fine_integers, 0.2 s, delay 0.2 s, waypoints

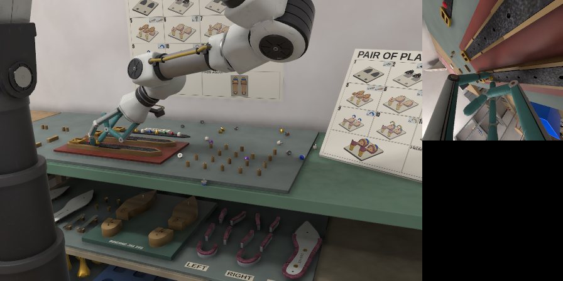R 393 113 36, 0 76 -65, -87 -32 -38, 37, tips 0 -14 199, -38 -22 123, -15 9 200. Base. Camera -457 -575 361, 88 37 -30, 38 -93 -3
39323,11270,3577,-20164,11807,5410,3715,0,-1435,19858,-3786,-2166,12261,-1458,866,20005,0,0,0

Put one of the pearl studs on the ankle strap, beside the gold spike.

39347,11173,4487,-20247,11803,5300,3813,0,-1721,19950,-3788,-2160,12307,-1468,884,20001,0,-55,-1
